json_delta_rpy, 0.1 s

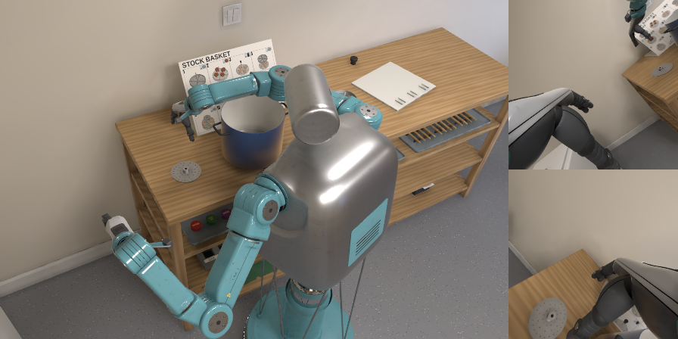R 570 80 1056, 3 -1 -100, 99 -16 3, 96, tips 15 -12 123, 23 101 126, 7 106 125. L 292 520 1092, 34 -6 -94, -92 16 -34, 96, tips 15 12 123, 21 -106 124, 4 -106 125. Base. Camera -469 848 2128, 48 -53 -70, -72 -70 3

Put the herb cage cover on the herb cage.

{"right": {"position": {"x": 0.9, "y": -0.1, "z": -16.0}, "rotation": {"roll": 0.0, "pitch": 0.3, "yaw": -0.7}, "grip": 0.80, "thumb": {"thumb_x": 0.0, "thumb_y": 4.0, "thumb_z": -0.2}, "index": {"index_x": 0.4, "index_y": -3.8, "index_z": -0.3}, "middle": {"middle_x": 0.0, "middle_y": -4.1, "middle_z": -0.4}}}
